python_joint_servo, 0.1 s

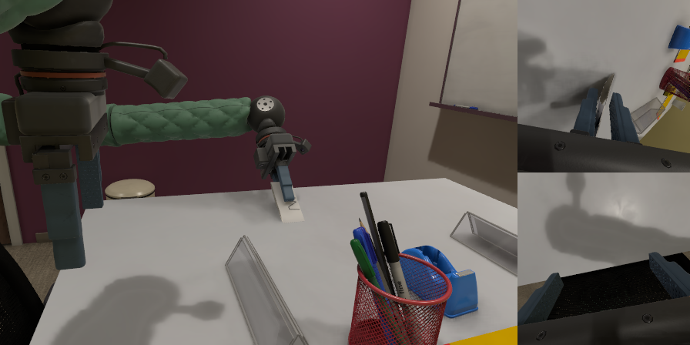R joints 95 43 -85 104 95 -97 62, 768 -164 143, 0 0 -100, 0 -100 0, 110. L joints 76 18 -57 39 104 -82 16, 1085 120 29, 1 -73 -68, 1 -68 73, 17. Torso joints 454. Camera 837 -503 295, 27 91 -31, 96 -28 4
right.servo_j([1.655, 0.746, -1.478, 1.818, 1.658, -1.698, 1.080])
right.gripper.move(0.110)
left.servo_j([1.324, 0.311, -0.996, 0.687, 1.821, -1.432, 0.277])
left.gripper.move(0.017)
torso.move(0.454)

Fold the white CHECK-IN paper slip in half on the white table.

left.servo_j([1.326, 0.310, -0.998, 0.688, 1.819, -1.432, 0.279])
